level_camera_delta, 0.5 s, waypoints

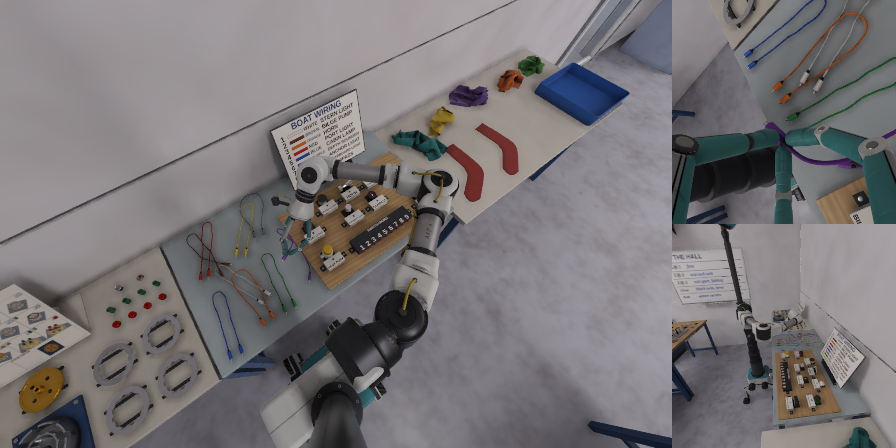R -165 852 341, -33 78 -53, 41 62 67, 7, tips 0 -12 199, 8 4 199, -7 4 199. Base. Camera 1102, 0 89 46, 100 0 0

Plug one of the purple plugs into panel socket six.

R499382501505546495493t500500500i492499498m508499498 B500500500
